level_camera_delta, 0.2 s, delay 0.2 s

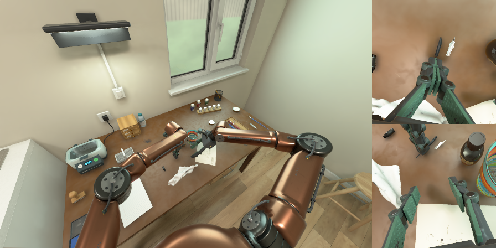R 51 724 475, -57 82 -2, -4 -1 100, 60. L -70 761 462, 0 100 0, 82 0 57, 0. Camera 1532, 0 70 71, 100 0 0

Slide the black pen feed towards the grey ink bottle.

R500500500 L500496500500500500500
